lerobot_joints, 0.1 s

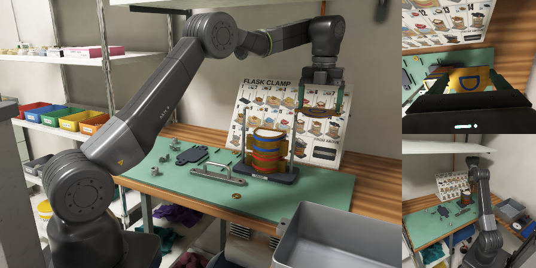R joints 43 57 24 0 99 -24, 526 -527 222, 0 0 -100, -33 -94 0, 96. Torso joints 482. Base. Camera -401 -358 448, 92 20 -33, 20 -98 -2
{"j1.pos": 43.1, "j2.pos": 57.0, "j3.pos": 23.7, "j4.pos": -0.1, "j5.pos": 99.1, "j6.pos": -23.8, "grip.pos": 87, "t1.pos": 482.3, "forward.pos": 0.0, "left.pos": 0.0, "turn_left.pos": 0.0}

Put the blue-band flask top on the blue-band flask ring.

{"j1.pos": 39.6, "j2.pos": 50.8, "j3.pos": 31.1, "j4.pos": 0.0, "j5.pos": 98.0, "j6.pos": -20.8, "grip.pos": 78, "t1.pos": 482.5, "forward.pos": 0.0, "left.pos": 0.0, "turn_left.pos": 0.0}
